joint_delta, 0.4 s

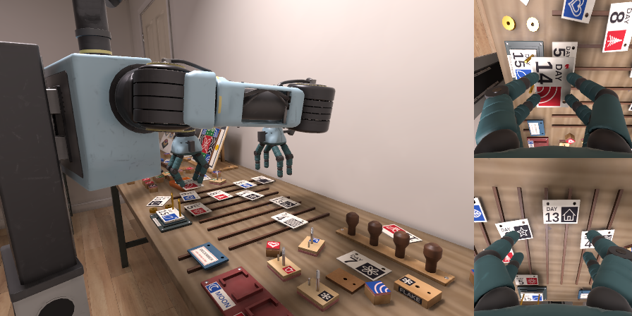R joints 83 26 -82 86 -97 94 -21, 513 -89 126, 0 0 -100, -18 -98 0, 94, tips 19 -55 131, 19 55 131, -19 56 131, -19 -55 131. L joints 91 30 -95 133 -92 86 91, 284 45 116, 0 0 -100, 98 -21 0, 38, tips 19 27 131, 19 -27 131, -19 -27 131, -19 27 131. Torso joints 718. Base. Camera -154 -646 357, 66 72 -22, 73 -68 -4

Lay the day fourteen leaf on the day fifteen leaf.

R500500500500500500500499t500500500i500500500m500500500r500500500 L489501485496479491501485t500493498i500510498m500510498r500490498 B500500500
